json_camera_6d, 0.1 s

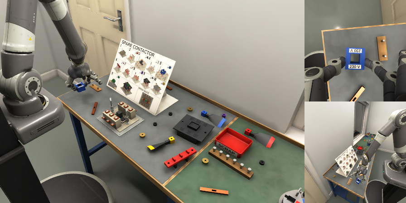R -404 -90 1372, -17 57 80, 81 -38 45, 40, tips 0 -33 175, 30 109 170, 0 30 178, -30 107 170. Base. Camera 831, -1 -80 -60
{"arm": {"position": [-0.404, -0.090, 1.372], "rotation": [-0.564, -0.726, 0.394, 0.807, -0.385, 0.448], "gripper": 0.040, "thumb": [0.000, -0.033, 0.175], "index": [0.030, 0.109, 0.170], "middle": [0.000, 0.030, 0.178], "ring": [-0.030, 0.107, 0.170]}, "base": [0.000, 0.000, 0.000]}

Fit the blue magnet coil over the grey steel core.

{"arm": {"position": [-0.404, -0.099, 1.365], "rotation": [-0.564, -0.725, 0.395, 0.807, -0.383, 0.449], "gripper": 0.025, "thumb": [0.000, -0.016, 0.170], "index": [0.030, 0.108, 0.170], "middle": [0.000, 0.003, 0.168], "ring": [-0.030, 0.099, 0.175]}, "base": [0.000, 0.000, 0.000]}
